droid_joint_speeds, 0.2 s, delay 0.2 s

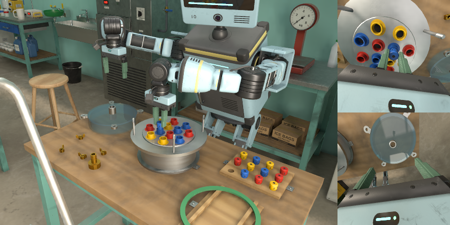R joints 132 63 -81 109 -75 109 -131, 443 -337 1096, 0 0 -100, 0 -100 0, 110. L joints 122 10 -87 74 -85 95 -115, 550 16 1001, 0 -1 -100, 1 -100 1, 25. Torso joints 411. Base. Camera 1315 649 1522, -71 -55 -43, -62 79 1

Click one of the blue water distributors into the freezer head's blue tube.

[-0.01, -0.02, -0.01, -0.04, -0.01, 0.00, -0.02, 0.00, -0.10, -0.02, -0.05, -0.04, -0.07, -0.09, -0.03, 0.86, -0.001, 0.000, 0.000, 0.00]
